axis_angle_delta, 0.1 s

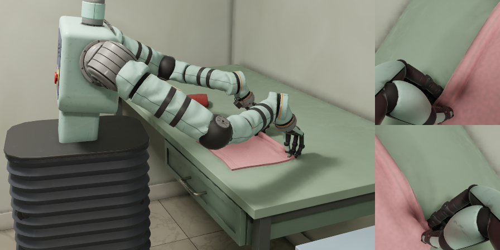R 628 -132 814, -3 -1 -100, 94 35 -3, 4, tips 14 32 105, 18 49 107, 3 48 106. L 601 76 813, -4 1 -100, -99 14 4, 4, tips 13 -31 105, 18 -49 106, 4 -47 106. Base. Camera -74 -1510 1445, 24 91 -33, 97 -25 0

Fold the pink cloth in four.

right position: -0.2 -0.2 -0.6; rotation: -0.60 0.80 0.07 0.4; gripper: 0.0; thumb: -0.1 -0.1 0.0; index: 0.0 -0.3 -0.1; middle: 0.0 -0.8 -0.1
left position: -0.1 0.1 -0.5; rotation: 0.59 0.81 0.05 0.4; gripper: 0.0; thumb: 0.0 -0.4 0.0; index: 0.0 0.8 -0.1; middle: 0.0 0.6 0.0
